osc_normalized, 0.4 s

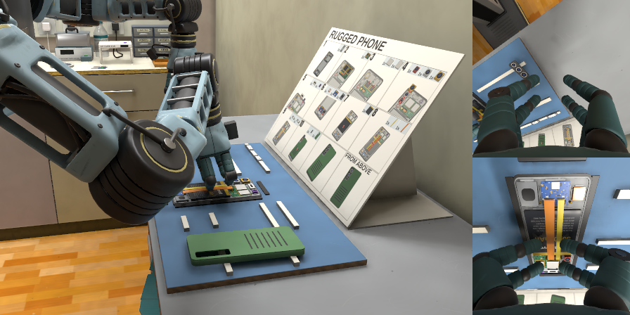R 424 1 23, 18 1 -98, 0 100 0, 21, tips 19 -19 109, 19 18 109, -19 18 109, -19 -18 109. L 402 295 116, 0 0 -100, 50 87 0, 34, tips 19 25 131, 19 -25 131, -19 -25 131, -19 25 131. Base. Camera 264 -749 384, 23 90 -36, 97 -24 2

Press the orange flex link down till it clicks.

[-0.009, 0.164, 0.053, 0.070, 0.165, 0.012, 0.03, 0.000, -0.104, 0.070, 0.000, 0.103, 0.069, 0.000, 0.106, 0.070, 0.000, -0.105, 0.070, 0.000, 0.000, 0.000, 0.000, 0.000, 0.000, 0.38, 0.000, 0.000, 0.000, 0.000, 0.000, 0.000, 0.000, 0.000, 0.000, 0.000, 0.000, 0.000, 0.000, 0.000, 0.000]
